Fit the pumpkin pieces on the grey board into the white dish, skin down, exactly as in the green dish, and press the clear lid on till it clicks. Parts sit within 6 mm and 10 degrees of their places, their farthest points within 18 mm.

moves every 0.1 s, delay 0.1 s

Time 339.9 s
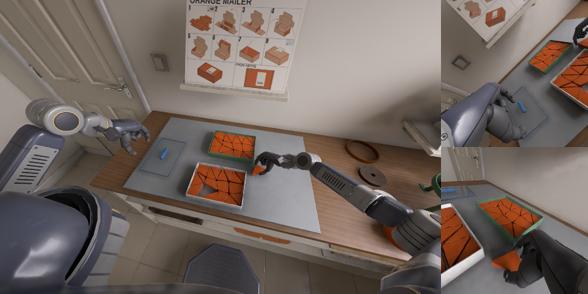C551 R552659343456589489476500597028t515517625i515576625m507544575r490540566l478539560e617594256 L431603334500600500460500408035t515488625i515419625m507456574r490460566l479461559e383584250 E513550

Rt500508499i501492499m500500497r500501498l501501498
Rt501512498i502488498r500500497
R500499499m500500497r500500497l501501497
R500494499t501512498i501488498m500500497r500500497e502495502
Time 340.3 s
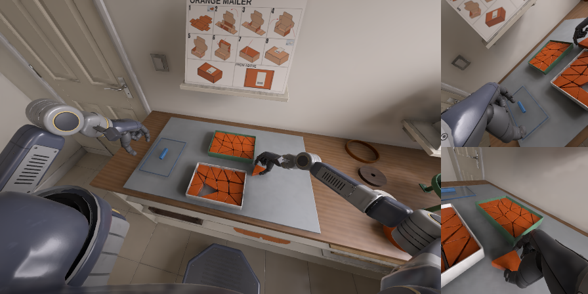C551 R552659343456589489476500597026t515519624i516575625m507544571r490540563l479540557e616594256 L431603334500600500460500408035t515488625i515419625m507456574r490460566l479461559e383584250 E513550

R500488498m500500497r500500497l501500498e504491502
R501479499m500500497r500500497l500500498e506486501
R500471499m500500497r500500497l500500498e507483501
R500472499e507483501
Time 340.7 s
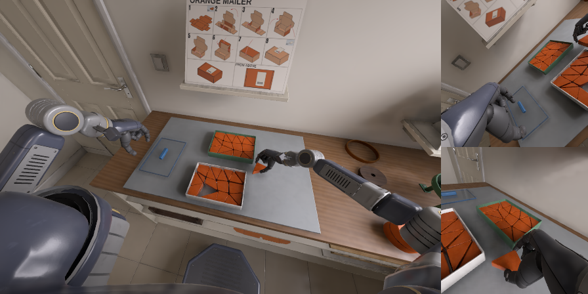C551 R552651343456589489476500597026t515519624i515575625m507544568r490540560l479540555e619588257 L431603334500600500460500408035t515488625i515419625m507456574r490460566l479461559e383584250 E513550

R500479499m500500497r500501497l500501498
R501488499
Rm500500497l500501498
R500499499500500501500
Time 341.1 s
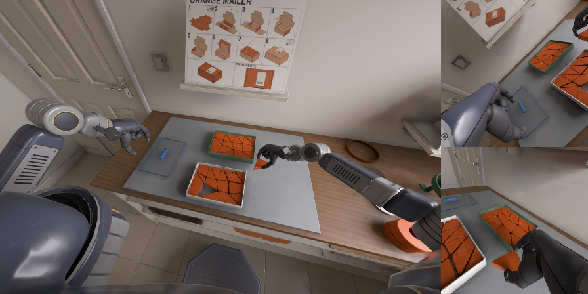C551 R552645343456589489476500597026t515519624i515575625m507544564r490541557l478541552e620584257 L431603334500600500460500408035t515488625i515419625m507456574r490460566l479461559e383584250 E513550

Rm500501498r499501499l500501498
hold
R499499498
R494499496r500502499
R486498493
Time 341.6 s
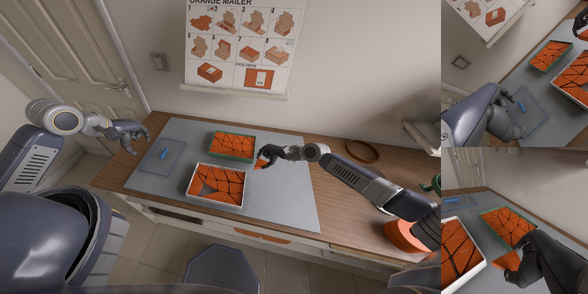C551 R551645342455589489476500597026t515519624i515575625m507545563r490542556l478542551e620584257 L431603334500600500460500408035t515488625i515419625m507456574r490460566l479461559e383584250 E513550

R474497488
R464497483500499500500e497488513
R458498480e494489517
R456499480500499500500
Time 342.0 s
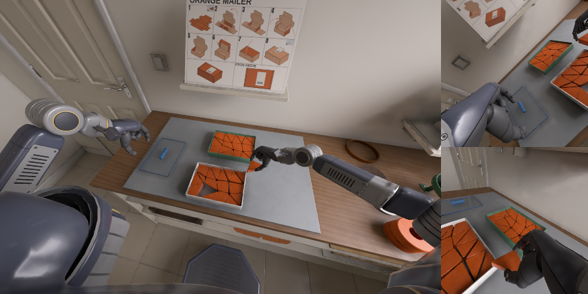C551 R539644337456589488475500597026t515519624i515575625m507545563r490543556l478542550e619580262 L431603334500600500460500408035t515488625i515419625m507456574r490460566l479461559e383584250 E513550

R455499480500499500500
R455499480500499500500
R455499480
R455499479500499500500
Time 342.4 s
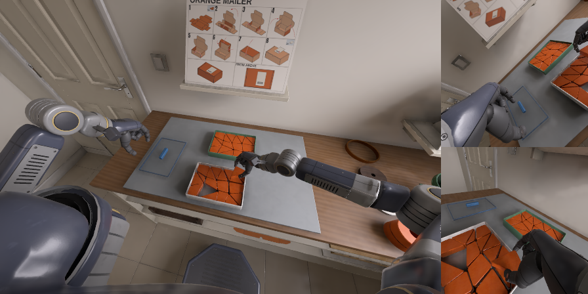C551 R519644329456589488473500596026t515519624i515575625m507545563r490543556l478542550e613586268 L431603334500600500460500408035t515488625i515419625m507456574r490460566l479461559e383584250 E513550

R455499479e476522514
R456500480e473520515
R458500481500499500500e472518515
R461501482e472517513
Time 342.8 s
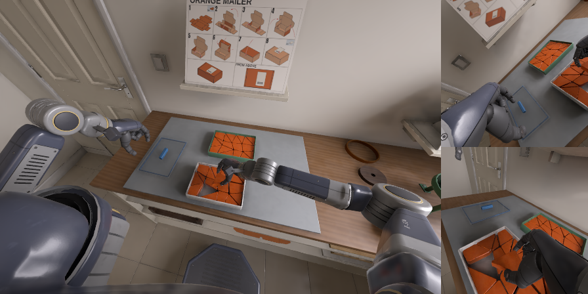C551 R499644321456589487472500596026t515519624i515575625m507545563r490543556l478542550e601596275 L431603334500600500460500408035t515488625i515419625m507456574r490460566l479461559e383584250 E513550

R471501486e478513509
R482501491
R492500495
hold
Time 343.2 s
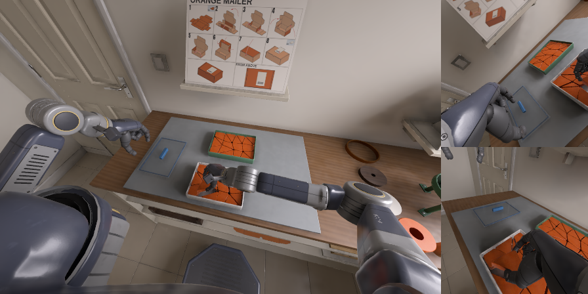C551 R487645316457589487472501596026t515519624i515575625m507545563r490543556l478542550e594600278 L432603334500600500460500408035t515488625i515419625m507456574r490460566l479461559e383584250 E513550

hold
hold
hold
hold
hold
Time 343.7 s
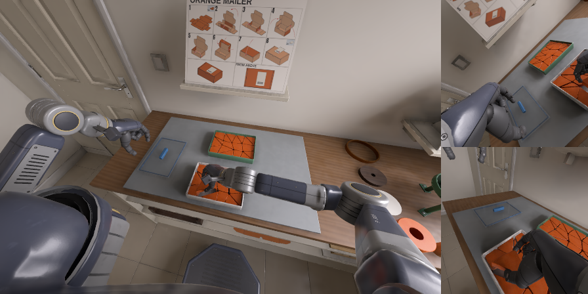C551 R487645316457589487472501596026t515519624i515575625m507545563r490543556l478542550e594600278 L432603334500600500460500408035t515488625i515419625m507456574r490460566l479461559e383584250 E513550

R501503499
R501507499
R501512499
R501514499
R501513499
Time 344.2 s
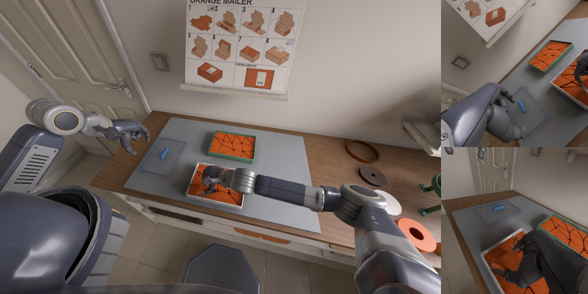C551 R487649316457589487472501596026t515519624i515575625m507545563r490543556l478542550e594602276 L432603334500600500460500408035t515488625i515419625m507456574r490460566l479461559e383584250 E513550

R502512499
R502509499501499500500
R502505500
hold
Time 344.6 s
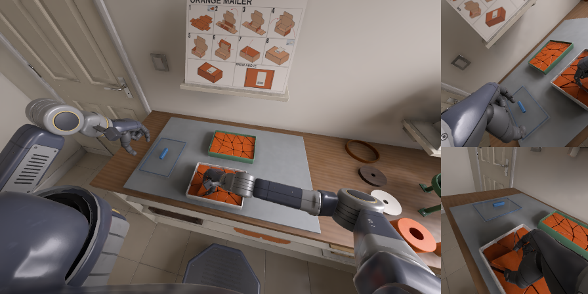C551 R488654316457589487471500596026t515519624i515575625m507545563r490543556l478542550e594604275 L432603334500600500460500408035t515488625i515419625m507456574r490460566l479461559e383584250 E513550

R501500499e500497502
hold
hold
Rt502509499i501491499
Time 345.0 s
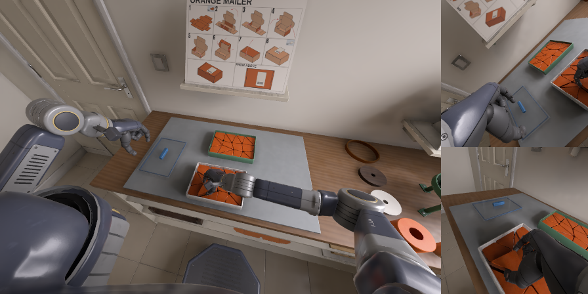C551 R488654317457589487471500596026t515519624i515575625m507545563r490543556l478542550e594604275 L432603334500600500460500408035t515488625i515419625m507456574r490460566l479461559e383584250 E513550

Rt500503500i500497500
Rt500499500i500501500
Rt499498500i500502500
Rt500497500i500503500
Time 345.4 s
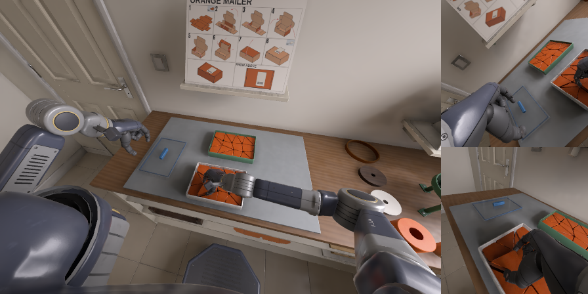C551 R488654316457589487471500596028t515518625i515576625m507545563r490543556l478542550e594604275 L432603334500600500460500408035t515488625i515419625m507456574r490460566l479461559e383584250 E513550

Rt500496500i500504500
Rt500496500m500499504r500498504l500499503
Rm500499506
Rm500500506r500498507l501498506
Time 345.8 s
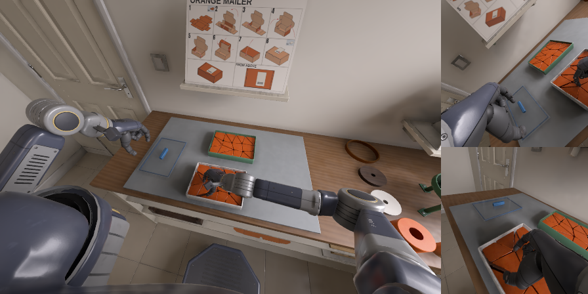C551 R488654316457589487471500596034t515513625i515580625m507544565r490542558l478541552e594604275 L432603334500600500460500408035t515488625i515419625m507456574r490460566l479461559e383584250 E513550

Rm500500506r500500504l500499503
Rm500500506r500500504l501498503
Rr500500502l501499503
R500498499r500500502
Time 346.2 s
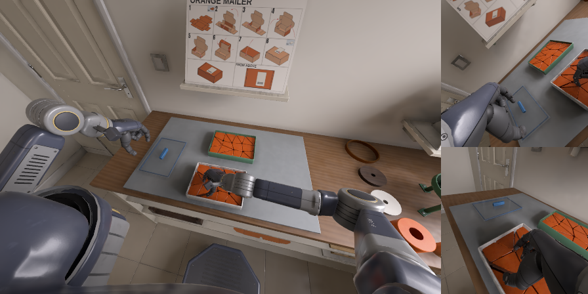C551 R488654317457589487471500596034t515513625i515580625m507544573r490541563l478539557e594604275 L432603334500600500460500408035t515488625i515419625m507456574r490460566l479461559e383584250 E513550

R500496499r500500502
R501493498l500500501
R501488498r500499501
R501483499
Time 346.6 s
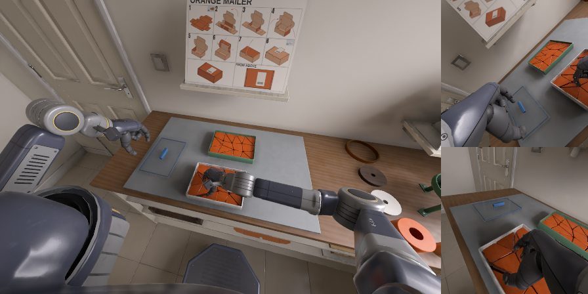C551 R488653316457589487471500596035t515513625i515580625m507544574r490541565l479539559e594603275 L432603334500600500460500408035t515488625i515419625m507456574r490460566l479461559e383584250 E513550

R501482499
R500485499e502490507
R500491499e501493505
L501499499
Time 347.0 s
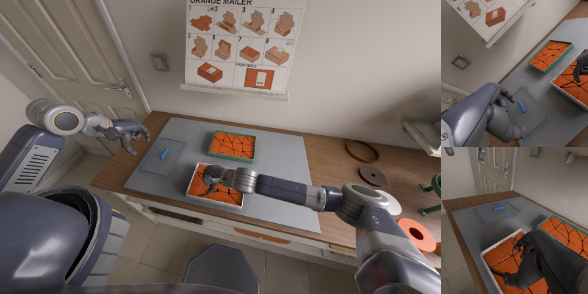C551 R488645316457589487471500596035t515513625i515580625m507544574r490540566l479539559e595599278 L432603334500600500460500408035t515488625i515419625m507456574r490460566l479461559e383584250 E513550

R501499499
hold
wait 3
Lt500502501i501496501m499500505r500500501
Lt500510501i502489501m499497521r500501514l500501504
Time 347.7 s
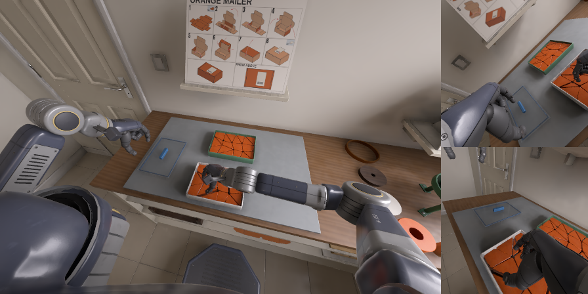C551 R488645316457589487471500596035t515513625i515580625m507544574r490540566l479539559e595599278 L432603334500600500460500408035t515488625i515419625m507456574r490460566l479461559e383584250 E513550

Lt500518500i504484500m498476542r498489539l500499526
Lt500520498i505480498m498445544r495459553l497476546
Lt500515497i504486498m499448528r496435539l492441539
Lm500461508r499451517l493437516
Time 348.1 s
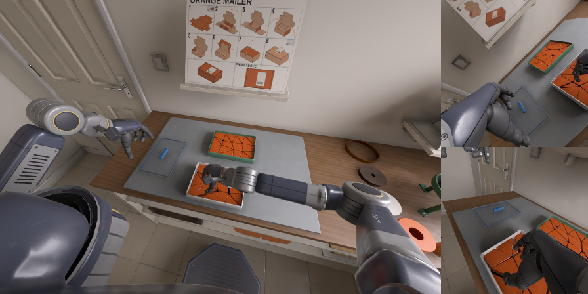C551 R488645316457589487471500596035t515513625i515580625m507544574r490540566l479539559e595599278 L432603334500600500460500408083t515507624i520398625m504421623r487438616l478451598e383584250 E513550

Lm500483500r502470500
Lr501489498l500485494
Ll500495497
Ll500498499
